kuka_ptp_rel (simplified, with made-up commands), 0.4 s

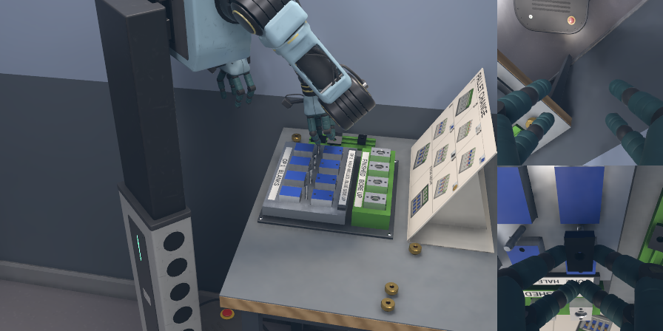R joints 34 23 -77 102 25 -95 28, 365 -75 59, 17 -18 -97, 70 71 -1, 19, tips 18 -18 131, 19 17 131, -19 6 127, -19 -7 127. L joints -15 43 -33 137 24 -97 -35, 242 182 104, 0 0 -100, -8 100 0, 52, tips 19 34 131, 19 -34 131, -19 -34 131, -19 34 131. Torso joints 938. Base. Camera -548 -1219 922, 42 72 -55, 85 -52 -3

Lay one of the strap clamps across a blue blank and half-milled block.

R: PTP_REL {A1 -0.79, A2 -0.22, A3 -0.39, A4 -2.56, A5 -0.42, A6 2.98, A7 -0.85}
R: GRIP(3.7)
L: GRIP(51.5)
